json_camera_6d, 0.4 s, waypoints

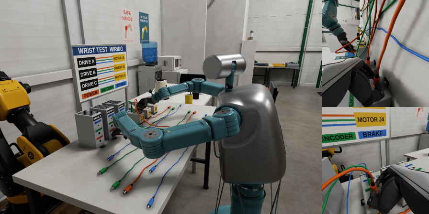R -162 20 1401, -65 76 -10, -45 -26 86, 5, tips 18 32 107, 18 59 108, 7 45 63. L -266 156 1187, -63 59 50, -42 28 -86, 6, tips 20 -31 107, 18 -59 108, 7 -45 63. Base. Camera 530, -2 -95 -30
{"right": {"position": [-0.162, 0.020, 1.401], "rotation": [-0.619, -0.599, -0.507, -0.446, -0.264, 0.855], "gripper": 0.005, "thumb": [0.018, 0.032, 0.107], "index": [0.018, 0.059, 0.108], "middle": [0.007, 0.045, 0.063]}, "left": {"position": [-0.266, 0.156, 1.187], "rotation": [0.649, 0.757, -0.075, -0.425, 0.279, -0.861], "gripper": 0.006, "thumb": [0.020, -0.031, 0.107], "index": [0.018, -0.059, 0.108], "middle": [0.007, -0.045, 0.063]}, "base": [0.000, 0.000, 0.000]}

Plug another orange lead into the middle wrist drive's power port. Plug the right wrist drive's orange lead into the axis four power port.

{"right": {"position": [-0.162, 0.023, 1.402], "rotation": [-0.624, -0.595, -0.506, -0.446, -0.261, 0.856], "gripper": 0.000, "thumb": [0.019, 0.050, 0.096], "index": [0.022, 0.042, 0.097], "middle": [0.007, 0.045, 0.063]}, "left": {"position": [-0.268, 0.156, 1.188], "rotation": [0.648, 0.758, -0.073, -0.423, 0.279, -0.862], "gripper": 0.000, "thumb": [0.019, -0.049, 0.096], "index": [0.022, -0.042, 0.096], "middle": [0.007, -0.045, 0.063]}, "base": [0.000, 0.000, 0.000]}
